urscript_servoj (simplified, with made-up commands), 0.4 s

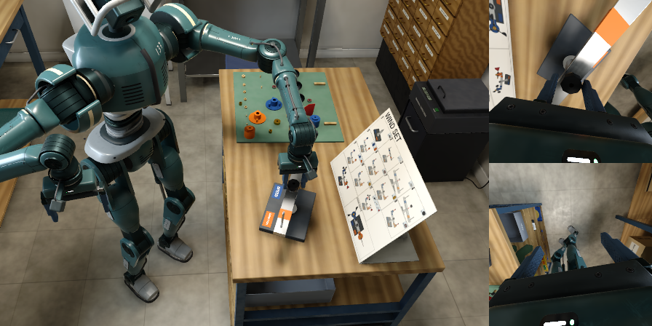R joints 135 102 -112 135 -80 112 -105, 258 -386 300, 0 -1 -100, -62 -78 1, 110. L joints 88 19 -102 63 94 -78 -5, 581 126 152, 2 0 -100, -75 -66 -1, 46. Torso joints 497. Base. Camera 927 -685 1182, -37 56 -74, 81 58 4
right: servoj([2.3594, 1.7760, -1.9599, 2.3577, -1.4022, 1.9506, -1.8260])
right: rq_move(0)
left: servoj([1.5415, 0.3352, -1.7753, 1.0918, 1.6373, -1.3550, -0.0919])
left: rq_move(148)
set_torso([0.497])
set_base([0.000, 0.000, 0.0000])

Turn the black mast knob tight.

right: servoj([2.3706, 1.7648, -1.9458, 2.3505, -1.3809, 1.9657, -1.8185])
left: servoj([1.5733, 0.3366, -1.8113, 1.0996, 1.6802, -1.3422, 0.7680])
set_torso([0.490])
